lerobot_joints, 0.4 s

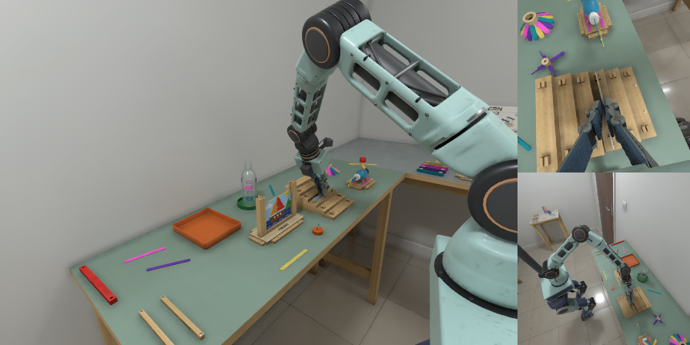R joints 11 48 -34 97 -6 30 -105, 427 -434 66, -11 -48 -87, -98 22 0, 8. Torso joints 338. Base. Camera 161 460 476, 48 -81 -35, -87 -50 -4
{"j1.pos": 10.5, "j2.pos": 48.1, "j3.pos": -34.0, "j4.pos": 96.9, "j5.pos": -6.5, "j6.pos": 29.8, "j7.pos": -104.6, "grip.pos": 6, "t1.pos": 337.6, "forward.pos": 0.0, "left.pos": 0.0, "turn_left.pos": 0.0}

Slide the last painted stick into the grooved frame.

{"j1.pos": 10.5, "j2.pos": 48.3, "j3.pos": -33.8, "j4.pos": 97.3, "j5.pos": -6.6, "j6.pos": 29.1, "j7.pos": -104.7, "grip.pos": 0, "t1.pos": 337.6, "forward.pos": -0.1, "left.pos": -0.1, "turn_left.pos": 0.0}
